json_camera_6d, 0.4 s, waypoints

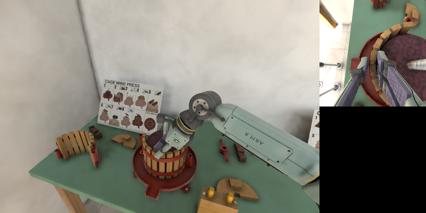R 1 160 535, -49 67 55, 27 -49 83, 18. Base. Camera 615, 0 -86 -51
{"arm": {"position": [0.001, 0.160, 0.535], "rotation": [-0.829, -0.556, -0.062, 0.266, -0.490, 0.830], "gripper": 0.018}, "base": [0.000, 0.000, 0.000]}

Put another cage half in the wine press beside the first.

{"arm": {"position": [0.002, 0.157, 0.533], "rotation": [-0.830, -0.555, -0.062, 0.266, -0.490, 0.830], "gripper": 0.027}, "base": [0.000, 0.000, 0.000]}
